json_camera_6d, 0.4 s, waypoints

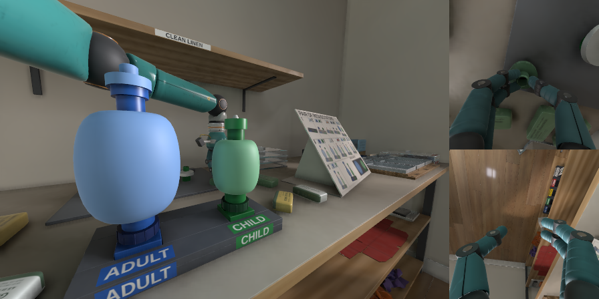R 413 40 153, 0 99 11, -67 -8 74, 56, tips 0 -37 146, 12 36 147, -12 36 147. L -27 87 523, 0 99 11, -69 -8 72, 10, tips 0 14 145, 12 -14 146, -12 -13 146. Base. Camera 183, 0 -99 -11
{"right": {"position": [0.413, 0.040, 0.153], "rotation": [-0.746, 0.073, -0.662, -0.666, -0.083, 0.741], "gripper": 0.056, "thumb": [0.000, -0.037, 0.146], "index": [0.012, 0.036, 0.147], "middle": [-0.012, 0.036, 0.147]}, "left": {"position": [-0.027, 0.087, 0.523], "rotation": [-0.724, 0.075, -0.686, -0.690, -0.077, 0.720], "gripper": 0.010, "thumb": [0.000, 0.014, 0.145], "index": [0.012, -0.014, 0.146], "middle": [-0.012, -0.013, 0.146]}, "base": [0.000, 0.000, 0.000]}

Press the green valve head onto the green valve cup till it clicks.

{"right": {"position": [0.413, 0.040, 0.153], "rotation": [-0.746, 0.073, -0.662, -0.666, -0.083, 0.741], "gripper": 0.056, "thumb": [0.000, -0.037, 0.146], "index": [0.012, 0.036, 0.147], "middle": [-0.012, 0.036, 0.147]}, "left": {"position": [-0.024, 0.062, 0.516], "rotation": [-0.739, 0.073, -0.670, -0.674, -0.078, 0.734], "gripper": 0.000, "thumb": [0.000, -0.011, 0.131], "index": [0.012, 0.005, 0.137], "middle": [-0.012, 0.008, 0.136]}, "base": [0.000, 0.000, 0.000]}
